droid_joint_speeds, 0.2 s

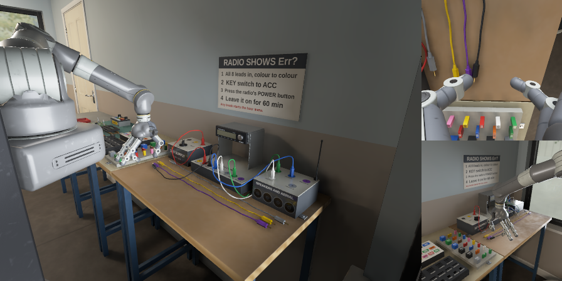R joints -58 73 -62 104 -83 -70 8, 583 110 931, 0 0 -100, -88 48 0, 64, tips 0 -45 170, 30 125 157, 0 43 172, -30 124 157. Torso joints 915. Base. Camera -263 -508 1323, 90 32 -29, 34 -94 1

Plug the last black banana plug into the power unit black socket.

[0.04, 0.17, 0.10, -0.24, 0.04, -0.01, 0.10, 0.58, 0.000, 0.000, 0.000, 0.000, 0.000, 0.000, 0.000, 0.000, 0.000, 0.000, 0.000, 0.000, 0.004, 0.000, 0.000, 0.00]
